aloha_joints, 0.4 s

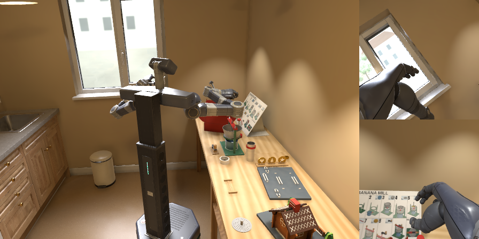R joints 52 88 -77 113 16 -107 120, 558 -321 342, 72 -18 -67, 20 -87 45, 41, tips 15 19 124, 24 75 126, 6 75 125, -10 40 66, -22 39 59. L joints 83 68 -54 118 32 -59 37, 520 419 400, 73 22 -64, -62 -18 -76, 96, tips 15 12 123, 21 -106 124, 4 -106 125, -13 -107 122, -28 -104 102. Torso joints 612. Base. Camera -1337 -962 942, 80 48 -37, 50 -87 -4
[1.446, 1.193, -0.948, 2.065, 0.552, -1.028, 0.650, 1.00, 0.015, 0.012, 0.123, 0.021, -0.106, 0.124, 0.004, -0.106, 0.125, -0.013, -0.107, 0.122, -0.028, -0.104, 0.102, 0.915, 1.540, -1.351, 1.974, 0.275, -1.864, 2.086, 0.43, 0.015, 0.019, 0.124, 0.024, 0.075, 0.126, 0.006, 0.075, 0.125, -0.010, 0.040, 0.066, -0.022, 0.039, 0.059, 0.612, 0.000, 0.000, 0.000]

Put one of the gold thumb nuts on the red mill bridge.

[1.444, 1.198, -0.945, 2.062, 0.556, -1.031, 0.652, 1.00, 0.015, 0.012, 0.123, 0.021, -0.106, 0.124, 0.004, -0.106, 0.125, -0.013, -0.107, 0.122, -0.028, -0.104, 0.102, 1.174, 1.533, -1.282, 1.993, 0.370, -1.790, 1.961, 0.43, 0.015, 0.019, 0.124, 0.024, 0.075, 0.126, 0.006, 0.075, 0.125, -0.010, 0.040, 0.066, -0.022, 0.039, 0.060, 0.611, 0.000, 0.000, 0.000]
